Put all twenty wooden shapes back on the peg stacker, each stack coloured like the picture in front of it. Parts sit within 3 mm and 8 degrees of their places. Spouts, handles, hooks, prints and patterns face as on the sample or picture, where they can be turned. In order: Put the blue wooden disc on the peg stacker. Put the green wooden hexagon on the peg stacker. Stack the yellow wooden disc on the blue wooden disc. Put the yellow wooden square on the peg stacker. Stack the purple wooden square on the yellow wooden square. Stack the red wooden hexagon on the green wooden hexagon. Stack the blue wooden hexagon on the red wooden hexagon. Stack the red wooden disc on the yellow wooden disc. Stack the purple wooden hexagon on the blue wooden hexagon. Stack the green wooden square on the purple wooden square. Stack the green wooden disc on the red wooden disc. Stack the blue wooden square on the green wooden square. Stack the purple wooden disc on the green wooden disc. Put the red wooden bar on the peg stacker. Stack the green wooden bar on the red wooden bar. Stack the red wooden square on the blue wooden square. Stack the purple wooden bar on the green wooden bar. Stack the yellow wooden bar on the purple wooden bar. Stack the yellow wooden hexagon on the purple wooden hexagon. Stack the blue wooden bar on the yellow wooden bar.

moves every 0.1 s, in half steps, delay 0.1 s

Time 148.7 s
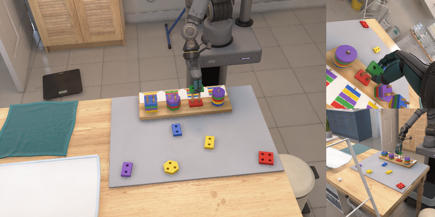C545 R523734515500600500509500400029t512519604i518560605m503561605e551635589

hold
R499500498
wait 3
R500502497501498502500
R500504497501496504500
R500512497
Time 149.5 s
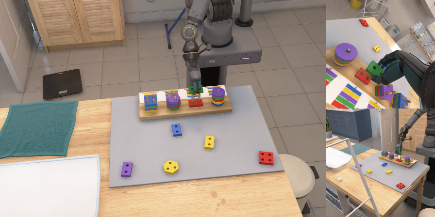C545 R523735515500600500508500400029t512519604i518560605m503561605e551635589

R502518499
R500526500
R500532500e510512466
R499540498
R499548498
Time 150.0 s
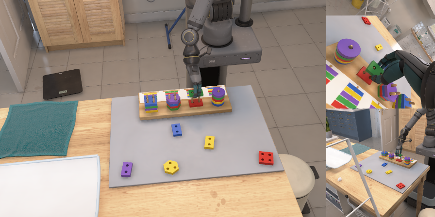C545 R523740515498600500509500400029t512519604i518560605m503561605e552637584

R499550498
R500544500
R500532500
R500522500
hold
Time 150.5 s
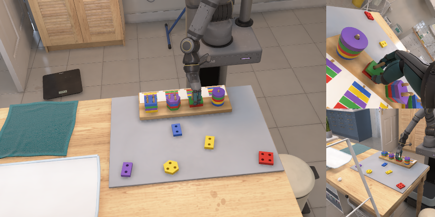C545 R523749515498600500509500400029t512519604i518560605m503561605e553641575

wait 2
Rt501510498i500494499m500496499
R500498500t500504500i500498500m500499500
Rt500499500i500501500m500501500
Rt500499500i500501500
R499490498t500498500i500502500m500502500
